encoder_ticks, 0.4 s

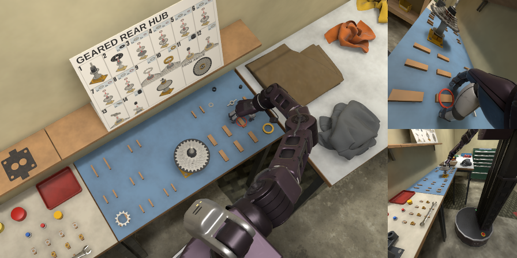R joints 28 63 -61 45 142 -53 -107, 387 -461 824, 2 2 -100, 65 76 3, 51, tips 13 7 105, 20 71 105, 5 71 105, -8 34 56, -18 33 51. Torso joints 785. Base. Camera 14 114 2256, 30 -26 -92, -67 -74 -1
2365,2766,1351,2559,3669,1444,831,51,13,7,105,20,71,105,5,71,105,-8,34,56,-18,33,51,785,0,0,2048

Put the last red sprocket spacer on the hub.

2366,2742,1356,2519,3666,1433,813,51,13,7,105,20,71,105,5,71,105,-8,34,56,-18,33,51,785,0,0,2048
